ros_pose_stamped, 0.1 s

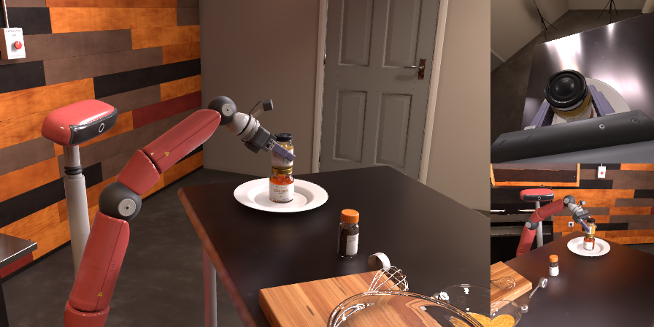R 408 486 1035, 62 53 -58, 65 -76 0, 59. Camera 849 -746 1422, -40 87 -31, 91 42 0
pose: {position: {x: 0.4078, y: 0.4857, z: 1.0351}, orientation: {x: -0.835, y: -0.307, z: -0.429, w: 0.159}}
gripper: {position: 0.0589}

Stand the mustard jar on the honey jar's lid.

pose: {position: {x: 0.4073, y: 0.4851, z: 1.0302}, orientation: {x: -0.835, y: -0.307, z: -0.429, w: 0.159}}
gripper: {position: 0.0459}
